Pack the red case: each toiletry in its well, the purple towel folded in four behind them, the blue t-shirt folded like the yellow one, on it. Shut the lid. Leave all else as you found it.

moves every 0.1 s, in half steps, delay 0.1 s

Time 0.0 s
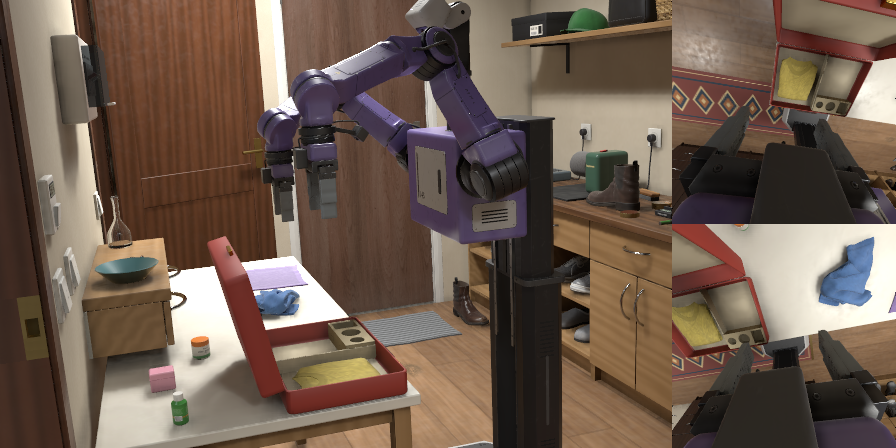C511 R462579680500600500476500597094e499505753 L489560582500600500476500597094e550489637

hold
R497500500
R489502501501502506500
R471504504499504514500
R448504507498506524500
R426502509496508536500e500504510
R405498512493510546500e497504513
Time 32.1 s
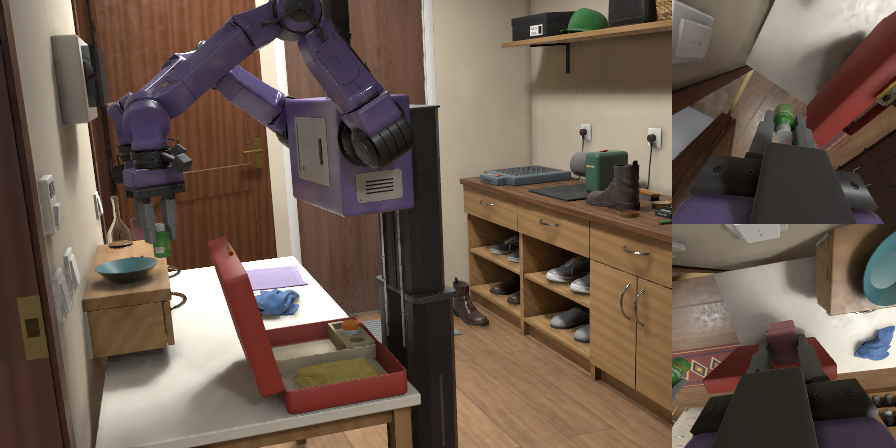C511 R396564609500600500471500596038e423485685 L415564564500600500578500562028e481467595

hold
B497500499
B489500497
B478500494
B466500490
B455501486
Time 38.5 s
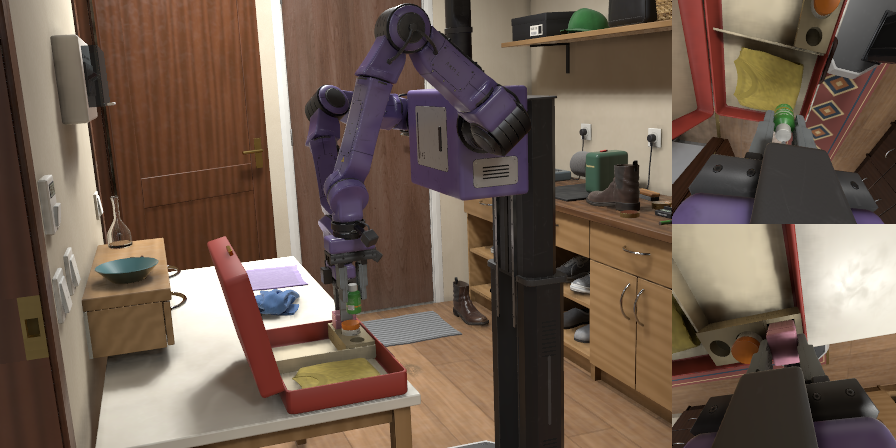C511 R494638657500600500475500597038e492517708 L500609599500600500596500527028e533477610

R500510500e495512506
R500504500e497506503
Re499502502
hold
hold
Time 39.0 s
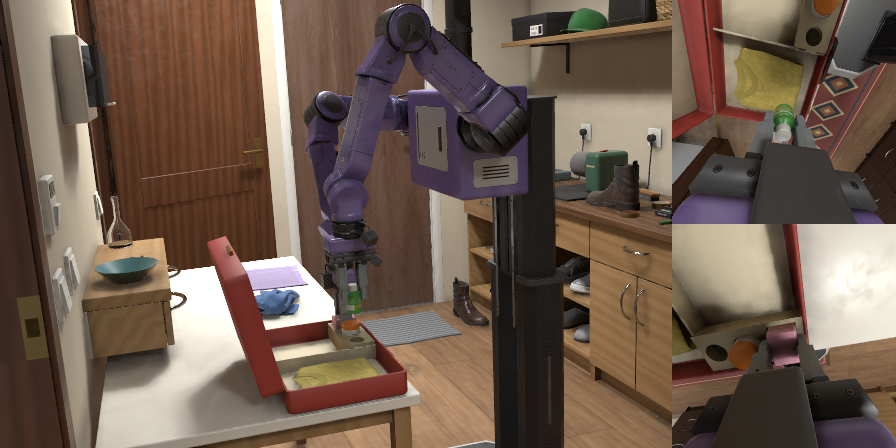C511 R495640657500600500476500597038e491519708 L500609599500600500596500527028e533477610

hold
R500500500500500500507
hold
hold
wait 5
R499480502
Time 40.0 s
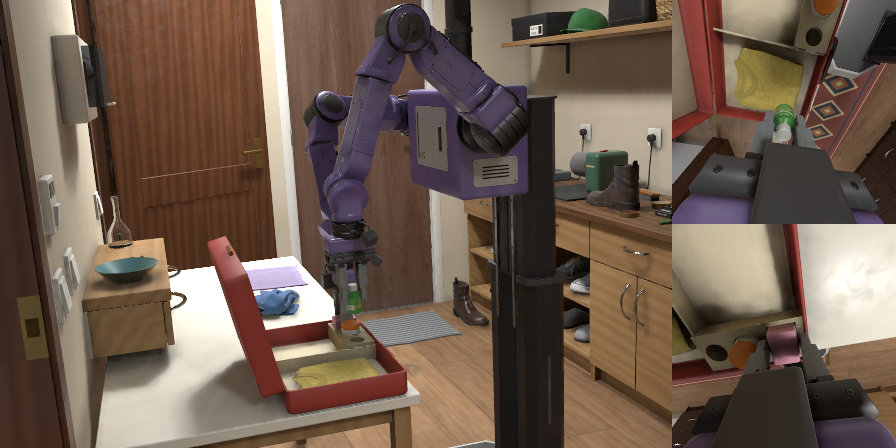C511 R495640657500600500476500597045e491519708 L500609599500600500596500527028e533477610

R499460502
R500446500
R502446501
R502462501
R502480501
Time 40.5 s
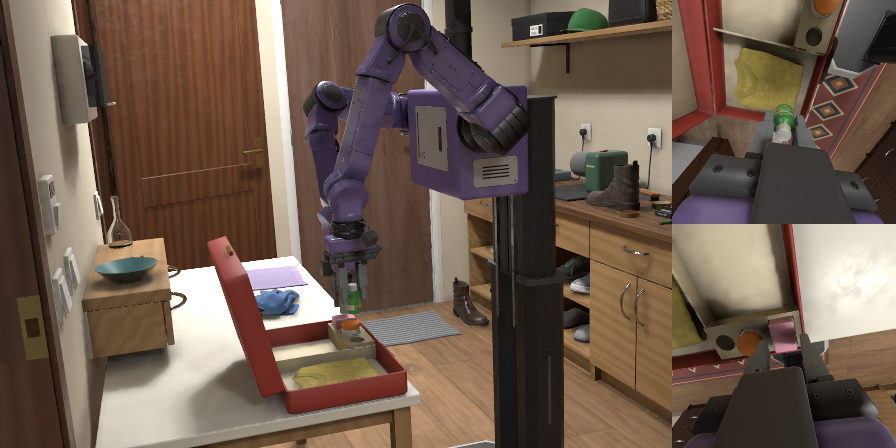C511 R494631657500600500476500597045e491511711 L500609599500600500596500527028e533477610

hold
hold
hold
R495494512500500500503e493498515 L501502506
R489486530500500500508 L501506514
R477472556 L503512525
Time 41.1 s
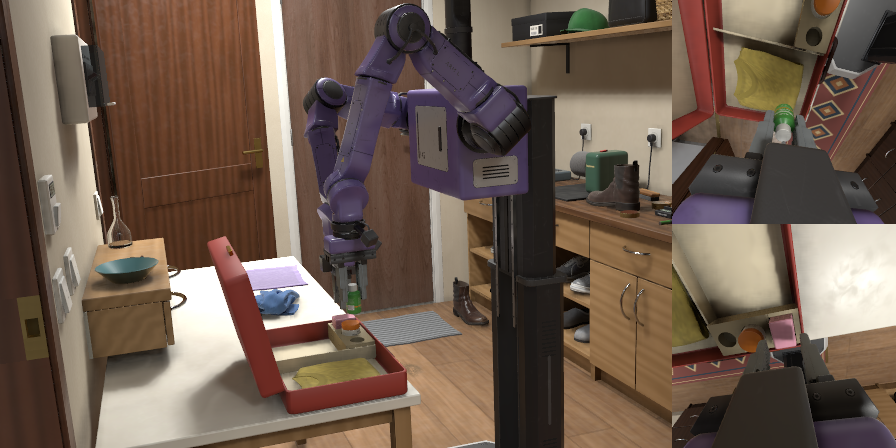C511 R494630658500600500476500597053e491510713 L500609599500600500596500527028e533477611

R467462579500502500505 L504518537
R460454599e486446589 L504522545
R456450611e487448608 L505524551
R453452614e491452615 L502526554
R451454613e498460612 L502526554
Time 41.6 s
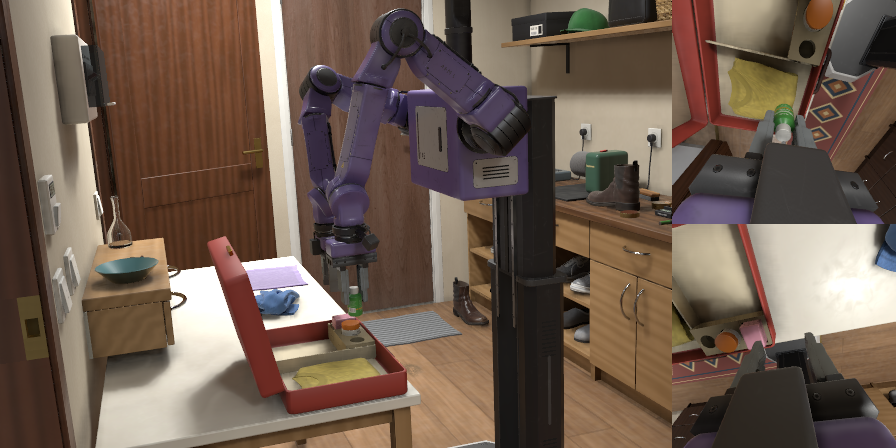C511 R487621676500600500476500597058e488499732 L501613608500600500596500527028e529480616

R452460608e504468609 L502526554
R452466606502500501503e509476606 L501524555
R452468603e515484605 L500524560
R450470602 L501524562
R449474600501500498500 L499524561
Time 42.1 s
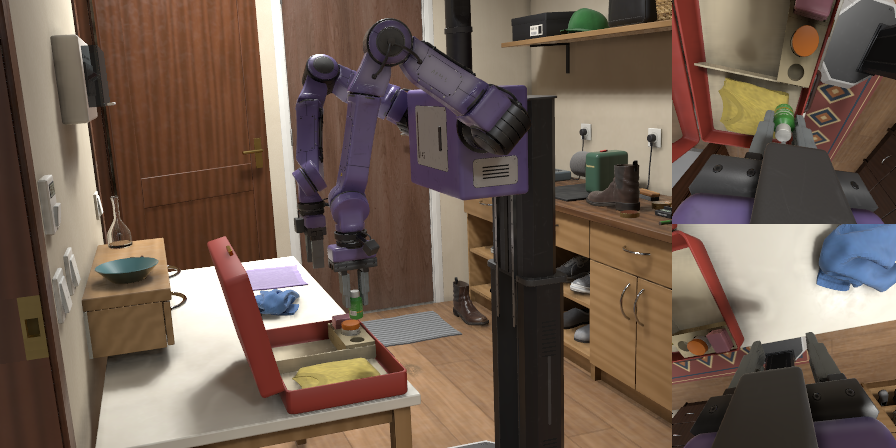C511 R476613699499600500476500597061e491494755 L502619620500600500596500527028e525484625

R450478596 L498524556
R456484585e522506577 L499526543
R462490575e521508566 L500528528
R468494564e517510555 L499532517
R472498560e516510547 L500536510
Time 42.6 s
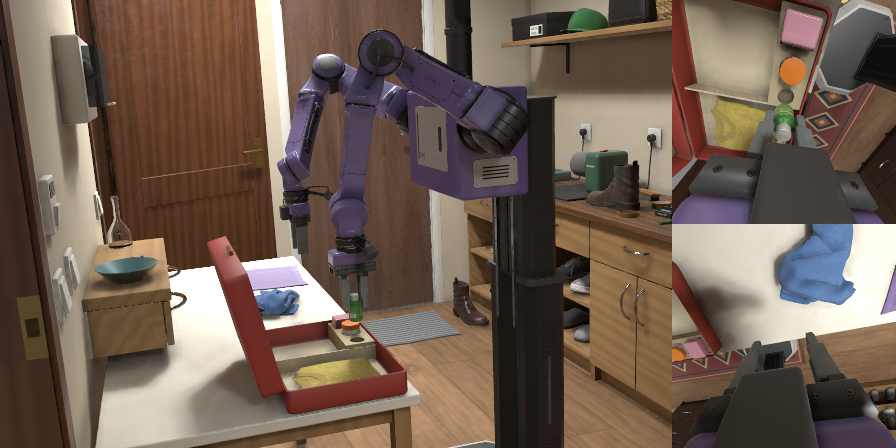C511 R467609718500600500476501597061e496495772 L501624630500600500596500527028e522489631

R475500552e514510540 L499536504
R476500548 L497536503
R481500536 L499530502
R487500525 L500522503
R494500513 L500512500
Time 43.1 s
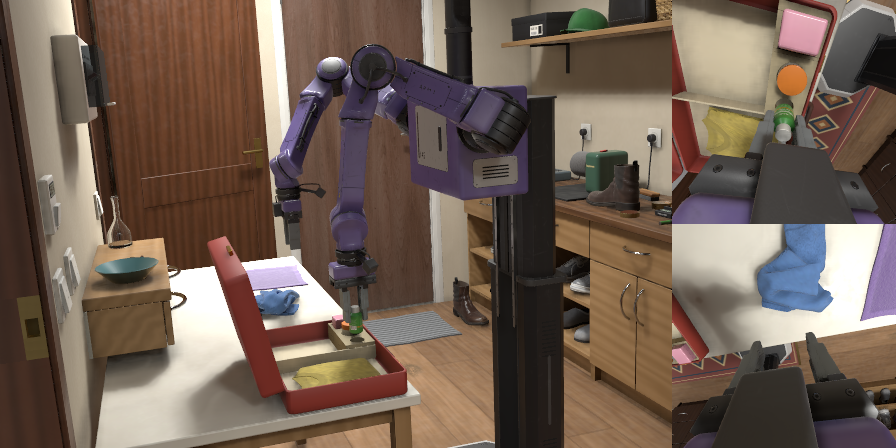C511 R462609729500600500476500597061e498497779 L501632631500600500596500527028e518495631

hold
hold
hold
L501502498
L501504498
L503506500
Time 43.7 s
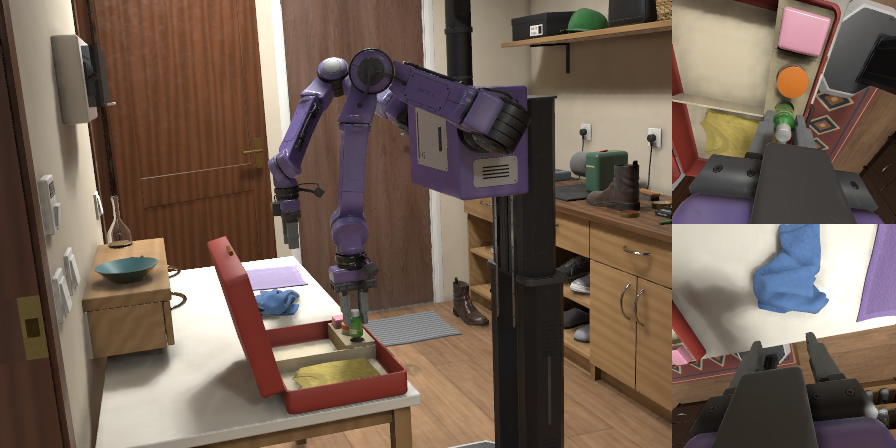C511 R461609730500600500476500597061e498497779 L501633631500600500596500527028e518496631

L503510500
L501514498
L501520498
L500524500
L500526500
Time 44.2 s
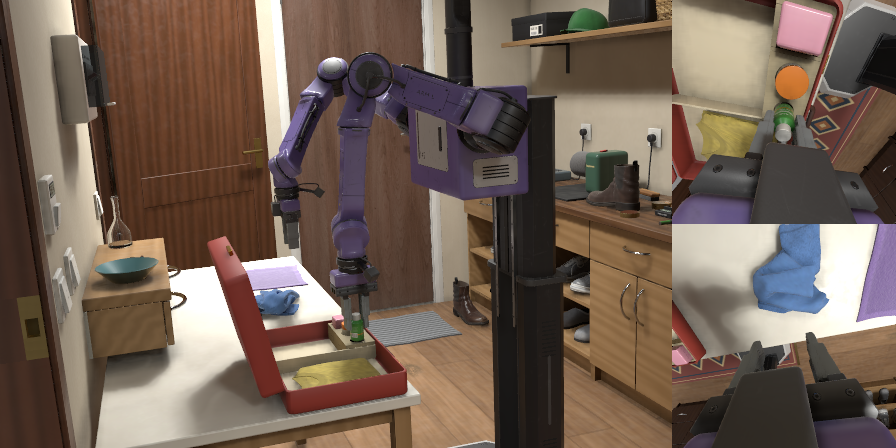C511 R461609730500600500476500597061e498497779 L501636631500600500596500527028e516499631

L500524500
L500518500
hold
L500504500
hold
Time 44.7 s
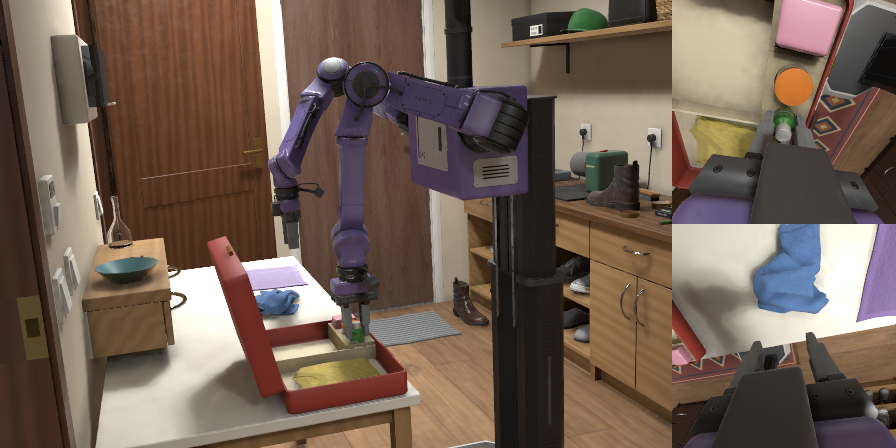C511 R461609730500600500476500597061e498497779 L501640631500600500596500527028e515502630

hold
hold
L502500501500500500510
hold
hold
L500500500
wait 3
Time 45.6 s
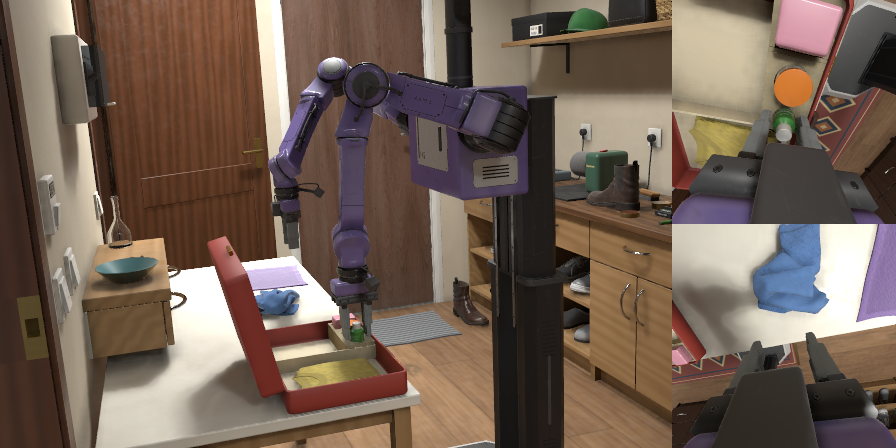C511 R461609730500600500476500597061e498497779 L501640631500600500596500527038e515503631

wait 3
L500488500
L501476498
L500456500
R502500501 L500444500
L500438500
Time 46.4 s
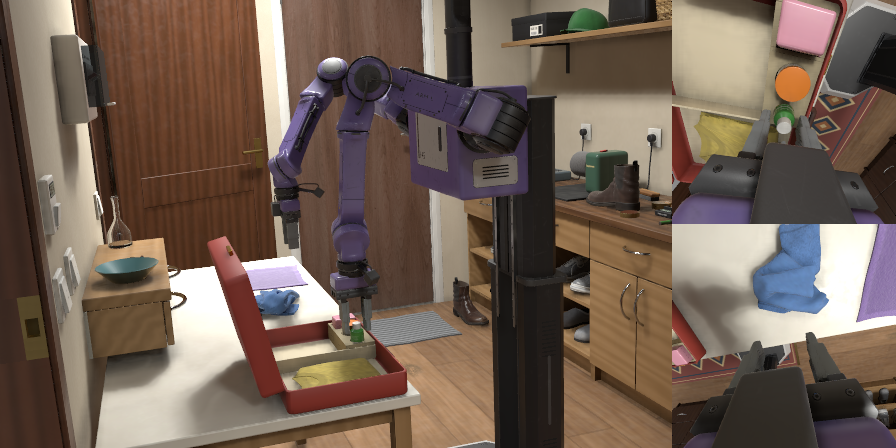C511 R461609730500600500476500597061e498497779 L501634631500600500596500527038e518497631

L500442500
R500500500500498500500 L499452502
R500500500500494500500 L499464504
R501500498500488500500 L496470507500502500500
R503500500500484500500 L495474509
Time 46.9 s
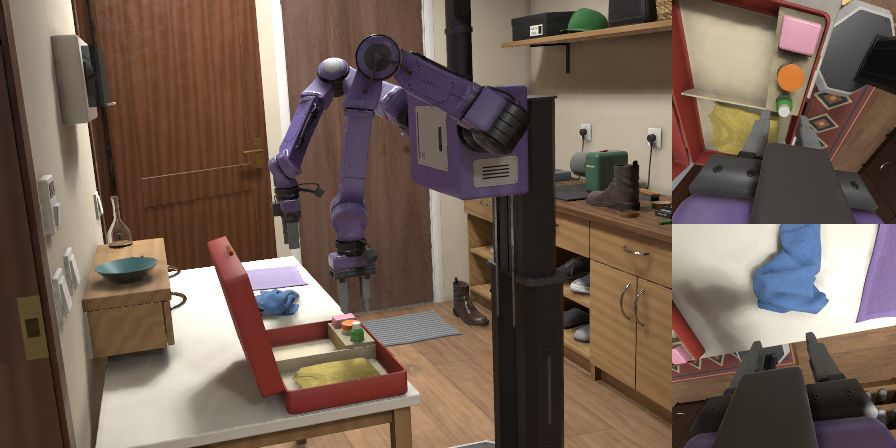C511 R461609730500600500473500596061e498497780 L501624631500600500596500527038e523488632

L495482509
Le504494493
L499498502e499500479
Le497500469
Le498502467
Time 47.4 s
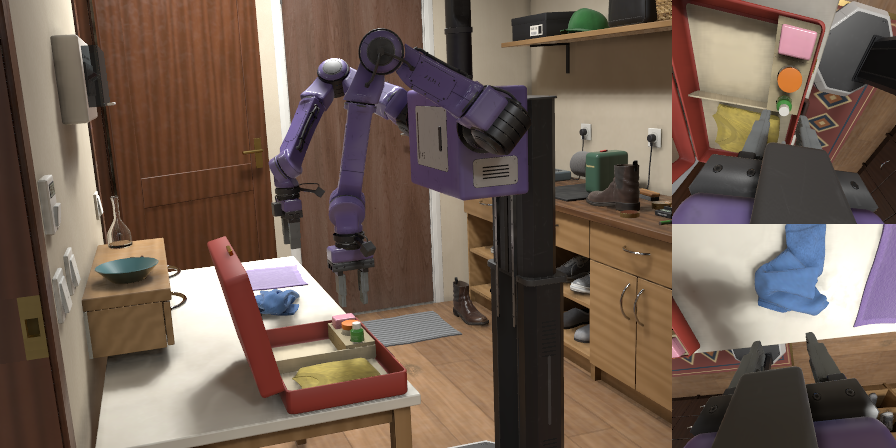C511 R462609730500600500468500595061e498497780 L501622633500600500597500526038e524486630

Le498502467
Le498502465
R500500500500498500497 L499498502500500500503e498502465
R501500498500488500500 L495492506500502500500e500498474
R503500497500476500497 L491484514e504494485
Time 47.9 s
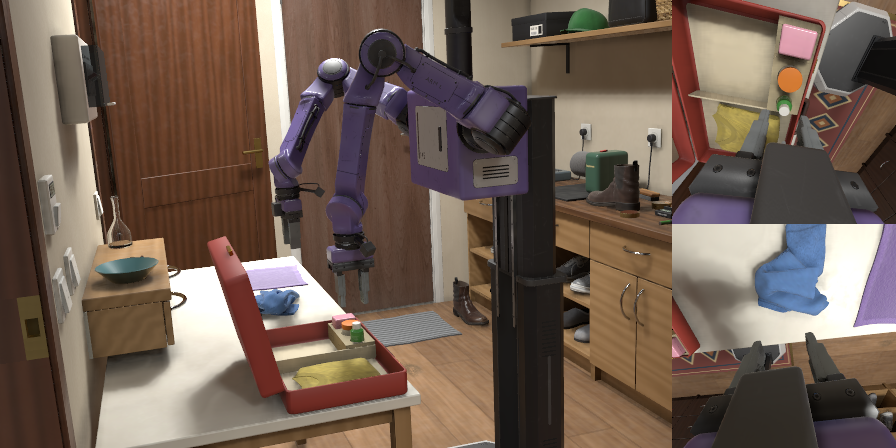C511 R462609730500600500467500594058e498497780 L500622633500600500597500526041e523487623

R505500497500468500500 L487480523500502500500e508490496
R507502498500462500500 L486478527500502500500e507490504
R508502499500458500500 L483480530500504500500e506492505
R508502499500456500497 L482482532500504500503e504494508
R508502496500454500500 L481484533500504500500e502496510
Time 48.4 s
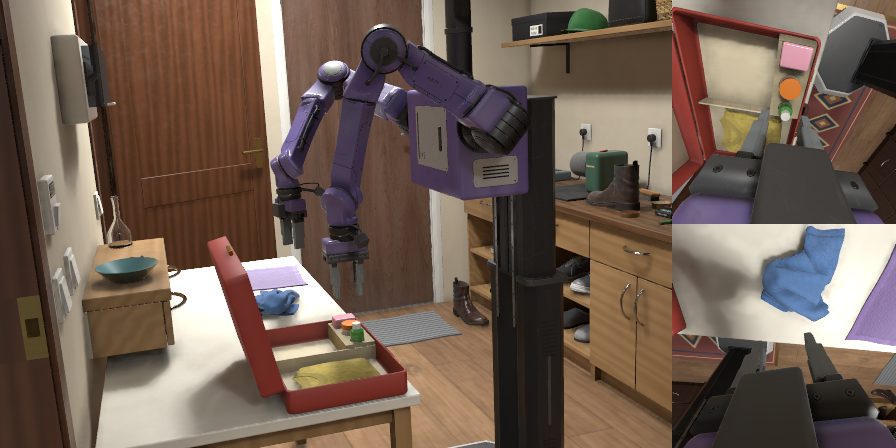C511 R463609729500600500442500581053e499499782 L497617638500600500597500524044e525485623

R508502496500454500500 L479484535500504500500e501498511
R508502496500452500500 L481486536500504500500
R508502496500454500497 L481486536500504500500
R508502496500456500500 L481488536500504500500
R507502498500458500500e503514513 L480490538
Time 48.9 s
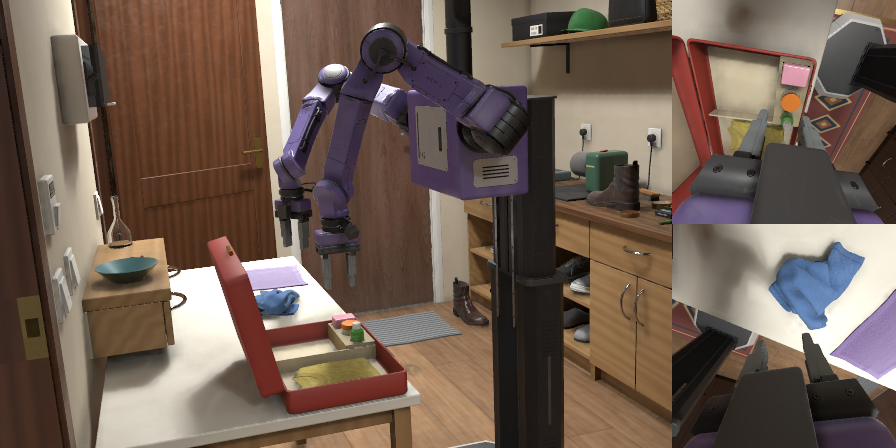C511 R465610729500600500418500557050e499501784 L493614646500600500598500521044e525484626

R510502498500460500500 L480492540500502500500
R510502498500460500500 L479492545500502500500
R510504498500458500500 L478492549
R508504496500456500496 L473492555500504500500
R511504496500454500500 L471492561
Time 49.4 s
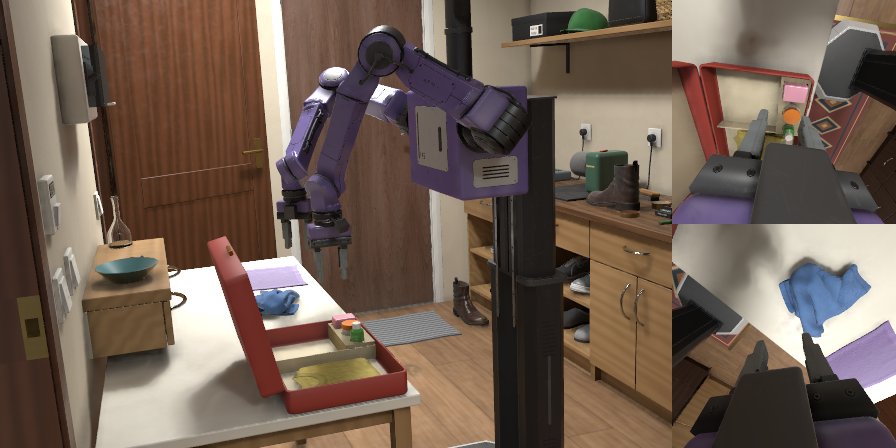C511 R467610728500600500404500528046e499504786 L488613656500600500598500519044e524486630

R511502496500454500500e504512511 L471494567e487522513
R511502496500456500500 L472494565502502501500e483526504
R511502496500458500500 L474494564502502501500e480530499
R509502495500462500500 L474496557e482530500
R508502496500468500500 L478496549500502500500e483530499
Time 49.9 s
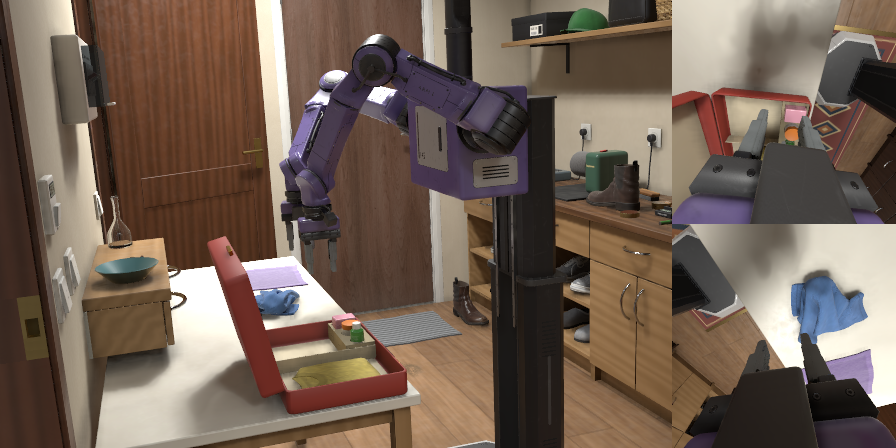C511 R469611727500600500400500496046e499506787 L482611670500600500598500517044e520492632

R505502497500476500500 L482498537e487524500
R504502498500482500500 L488498527e490518497
L494498516
R503500500
hold
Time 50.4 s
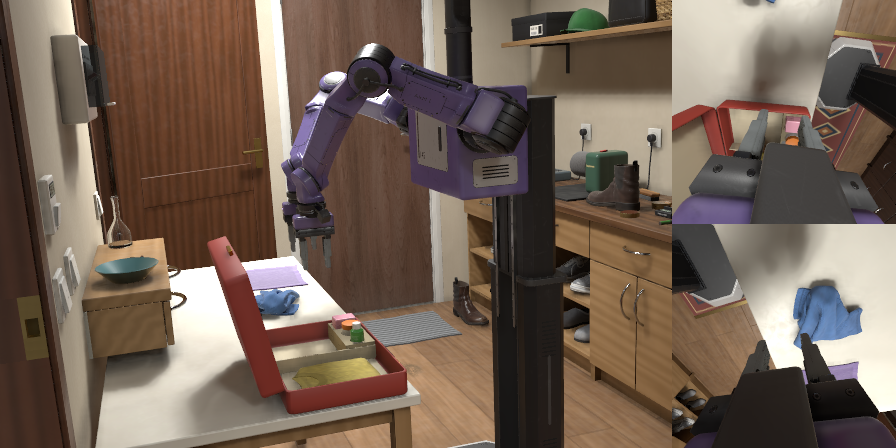C511 R470611727500600500401500484046e499506787 L480611675500600500599500517044e518495632

L500500500
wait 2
B500500498
B500500493
B500500486
B500500478
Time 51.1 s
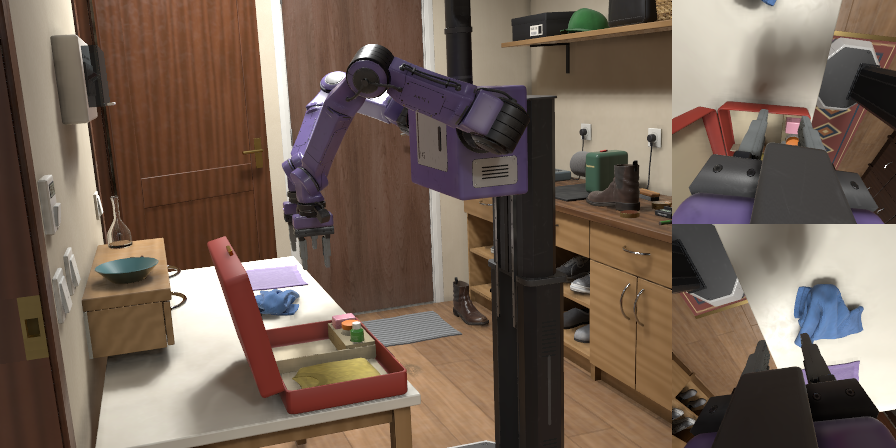C511 R471611729500600501401500486046e501506789 L479611677500600500599500515044e517495633

R500500503 B500500470
L500500503 B500500463
B500500457
R502500501 B500500450
L502500501500502500500 B500500444
